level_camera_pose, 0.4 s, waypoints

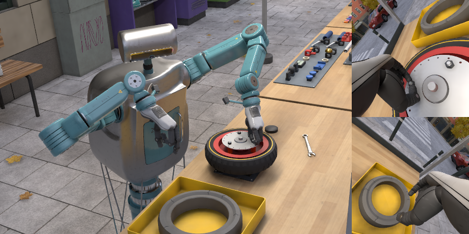R -84 748 1326, 0 100 0, 72 0 -69, 32, tips 16 15 124, 15 79 126, 6 44 74. L 220 905 1584, 0 100 0, -24 0 97, 2, tips 18 -33 106, 18 -58 107, 6 -44 68. Base. Camera 1020, -3 44 90, 100 8 0
R479687581500600500572500431032t500500500i500500500m500500500 L555726646500600500476500597002t500500500i500500500m500500500 B500500500

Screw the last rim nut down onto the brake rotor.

R479687581500600500572500431031m500500498 L555726645500600500533500594000t500498498i501503498m500500496
